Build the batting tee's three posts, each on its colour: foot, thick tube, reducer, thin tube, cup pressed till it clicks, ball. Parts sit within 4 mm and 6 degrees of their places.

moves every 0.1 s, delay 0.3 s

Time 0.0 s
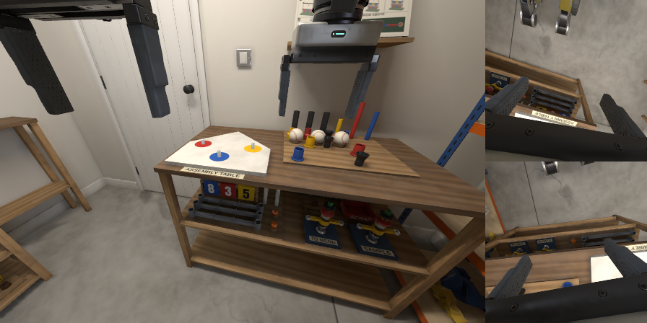C530 R536517325500600500401500512110e576477266 L466509294500600500401500511110e407479263 E507530

hold
R500499500 L500499500
R500495500e500495500 L500495500e500495500
R500490500e500490500 L500490500e500490500
R500485500e500484500 L500485500e500485500
R500482500e500481500 L500482500e500481500
R500478500e500479500 L500477500e500478500
R500474500e499478500 L500474500e502477500
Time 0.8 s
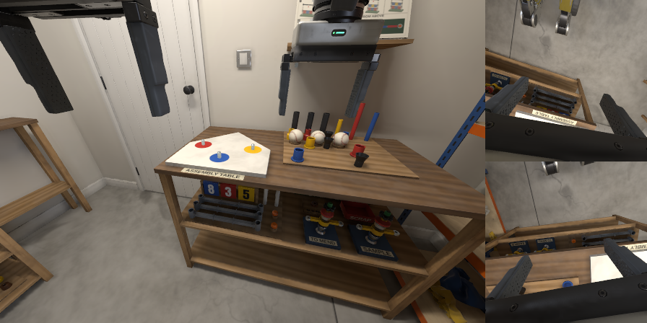C530 R536516325500600500401500512110e576476266 L466509294500600500401500511110e407478263 E507530

R500474500e498478500 L500474500e501478500
R500477500e499479500 L500478500e500479500
R500480500e500480500 L500480500e500479500
R500480500e500480500 L500480500e500479500
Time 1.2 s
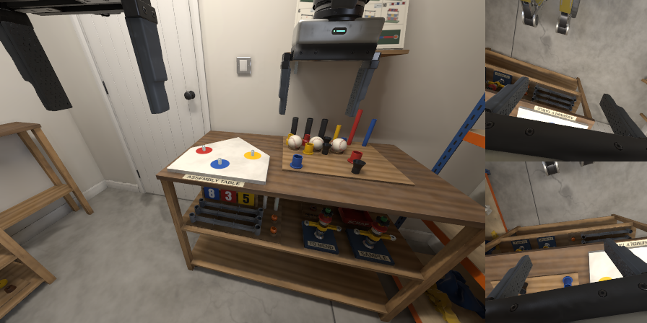C530 R536515325500600500401500512110e575475266 L466507294500600500401500511110e407477263 E507530

R500480500e500480500 L500480500e500480500
R500481500e501480500 L500481500e500480500
R500480500e500480500 L500480500e500480500
R500480500e500480500 L500480500e500480500
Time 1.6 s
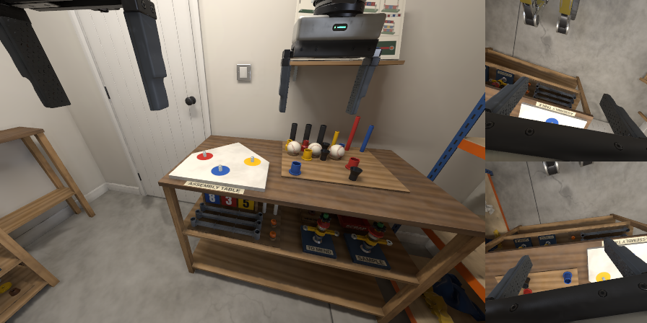C530 R536515325500600500401500512110e575475266 L466507294500600500401500511110e407477262 E507530

R500480500e500480500 L500480500e500480500
R500481500e500480500 L500481500e499480500
R500480500e500480500 L500480500e500480500
R500480500e500480500 L500480500e500480500
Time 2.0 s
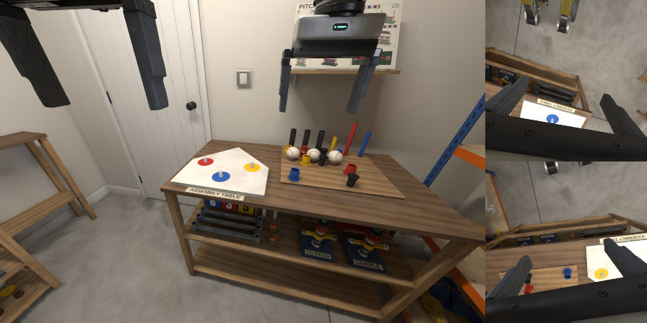C530 R536515325500600500401500512110e575475266 L466507294500600500401500511110e407477262 E507530

R500479500e500480500 L500479500e500480500
R500481500e500480500 L500481500e500480500
R500481500e500480500 L500481500e500480500
R500480500e500480500 L500480500e500480500
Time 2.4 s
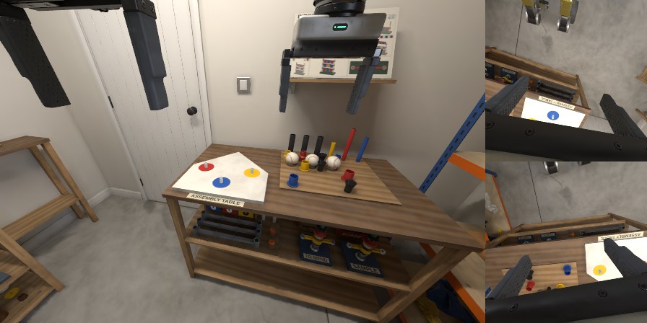C530 R536515325500600500401500512110e575476266 L466507294500600500401500511110e407478262 E507530

R500480500e500480500 L500480500e500480500
R500481500e500480500 L500481500e500480500
R500480500e500480500 L500480500e500480500
R500480500e500480500 L500480500e500480500
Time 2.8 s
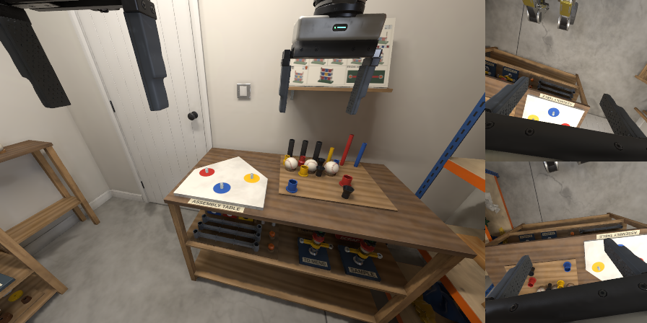C530 R536515325500600500401500512110e575476266 L466507294500600500401500511110e407478262 E507530

R500481500e500480500 L500481500e500480501
R500483500e501480500 L500483500e499481501
R500486500e502481500 L500487500e498482500
R500492500e502488501 L500492500e498488500
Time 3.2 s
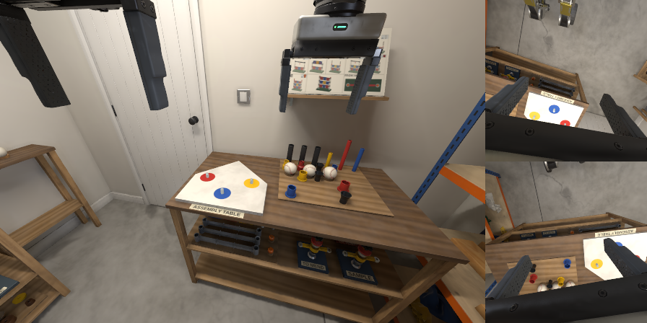C530 R536515325500600500401500512110e575476266 L466507294500600500401500511110e407478262 E507530

R500497500e501495501 L500496500
hold
hold
hold
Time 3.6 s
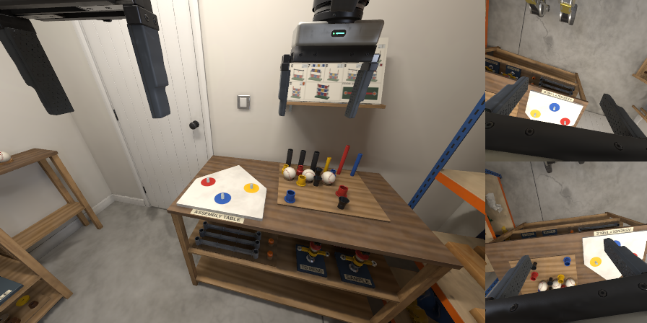C529 R536517325500600500401500512110e576477266 L466509294500600500401500511110e406479263 E507530

hold
B500500496
B500500484
B500500467
R502500500 B500500450
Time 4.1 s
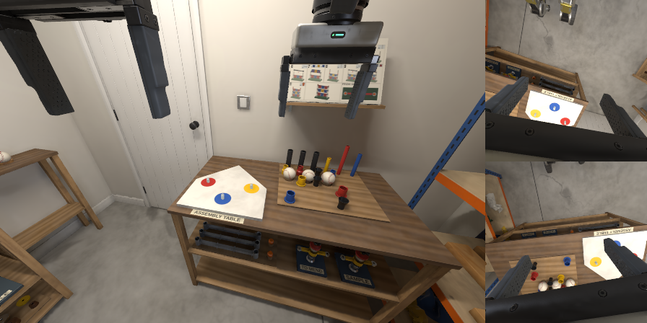C530 R536517325500600500401500512110e576477266 L466509294500600500401500511110e406479263 E507530

B500500439
R502500500 L501500501 B500500434
L501500500 B500500434
B500500439
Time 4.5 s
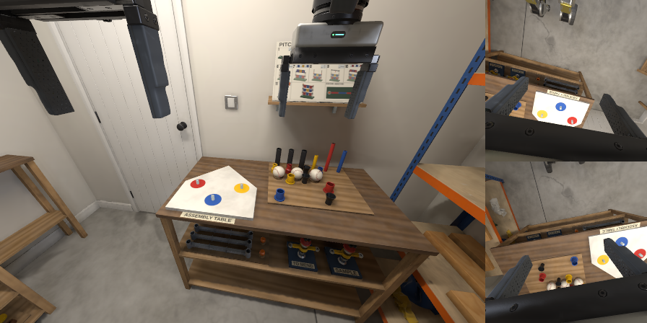C530 R536517325500600500401500512110e576477266 L466509294500600500401500511110e407479263 E507530

B500500450
B500500465
B500500482
R498499500 L498500500 B504500495
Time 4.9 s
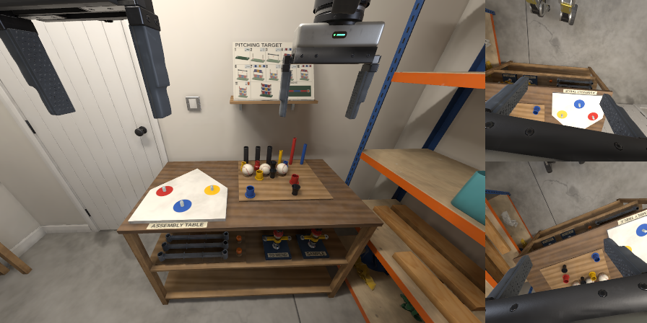C530 R537517325500600500401500512110e576477266 L467509294500600500401500511110e407479263 E507530

B513500501
B524500501
B536500500
B546500500
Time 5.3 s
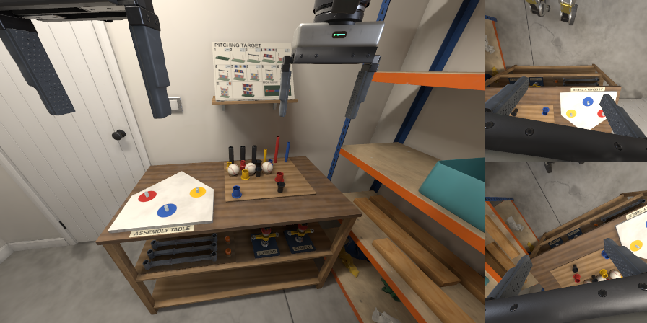C529 R536517325500600500401500512110e576477268 L466509294500600500401500511110e407479264 E507530

R500501502 B554500500
B560500500
B565500499
B567500499
